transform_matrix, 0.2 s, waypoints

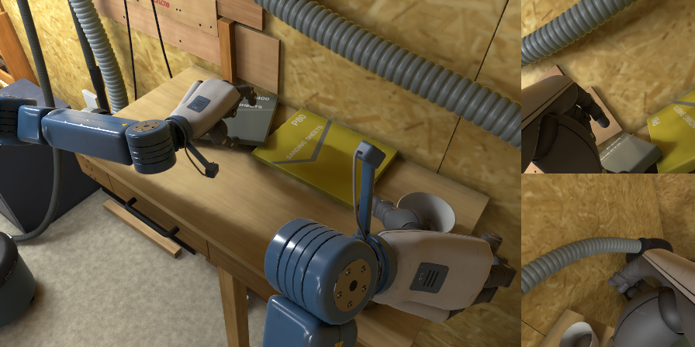R 676 -449 225, 74 35 -57, 36 -93 -10, 136, tips 21 -15 175, 30 148 177, 6 149 178, -18 150 173, -40 147 146. L 779 48 75, 65 13 -75, -74 -14 -66, 50, tips 23 -17 177, 22 -117 178, 9 -62 105, -15 -57 94, -30 -56 85. Camera 238 -540 718, 50 49 -72, 70 -72 0
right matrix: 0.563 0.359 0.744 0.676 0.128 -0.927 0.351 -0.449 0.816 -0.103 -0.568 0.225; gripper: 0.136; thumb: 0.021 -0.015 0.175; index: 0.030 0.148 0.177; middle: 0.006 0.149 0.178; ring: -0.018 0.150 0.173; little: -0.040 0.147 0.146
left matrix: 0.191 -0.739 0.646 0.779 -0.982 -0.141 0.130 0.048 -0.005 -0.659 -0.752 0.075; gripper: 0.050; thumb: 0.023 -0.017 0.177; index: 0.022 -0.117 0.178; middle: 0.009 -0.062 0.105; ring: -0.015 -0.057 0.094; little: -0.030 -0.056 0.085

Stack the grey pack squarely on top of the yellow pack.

right matrix: 0.562 0.360 0.745 0.676 0.128 -0.928 0.351 -0.449 0.817 -0.102 -0.568 0.225
left matrix: 0.190 -0.734 0.652 0.761 -0.982 -0.140 0.129 0.044 -0.003 -0.664 -0.747 0.068; gripper: 0.045; thumb: 0.022 -0.023 0.177
